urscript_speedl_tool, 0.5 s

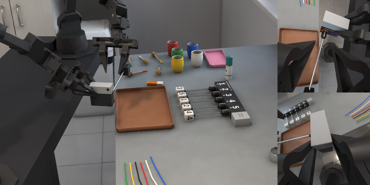R -175 649 1273, 79 60 -15, -18 0 -98, 29. L -120 608 1344, -14 83 -54, -98 -5 17, 40. Camera 1569, -3 46 89, 100 6 0

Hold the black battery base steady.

speedl(in_tool([0.000, 0.001, 0.000, 0.00, 0.00, 0.00]), a=5) # right
rq_move(180) # right
speedl(in_tool([0.003, -0.001, 0.063, 0.03, -0.04, 0.07]), a=5) # left
rq_move(112) # left
